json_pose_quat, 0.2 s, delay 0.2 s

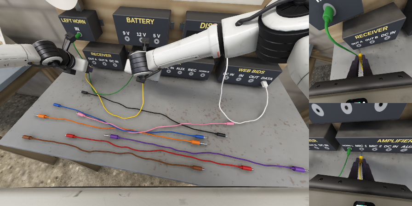R 619 47 60, 66 4 -75, -18 -96 -21, 13. L 670 339 59, 66 4 -75, -18 -96 -20, 13. Base. Head 0 54. Camera 143 0 479, 59 0 -80, 0 -100 0
{"right": {"position": [0.619, 0.047, 0.060], "rotation": [0.067, -0.926, 0.122, -0.350], "gripper": 0.013}, "left": {"position": [0.670, 0.339, 0.059], "rotation": [0.065, -0.928, 0.120, -0.346], "gripper": 0.013}, "base": [0.000, 0.000, 0.000], "head": [-0.001, 0.936]}

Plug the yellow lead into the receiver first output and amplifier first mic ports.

{"right": {"position": [0.633, 0.045, 0.060], "rotation": [0.068, -0.927, 0.118, -0.350], "gripper": 0.000}, "left": {"position": [0.686, 0.337, 0.058], "gripper": 0.000}}
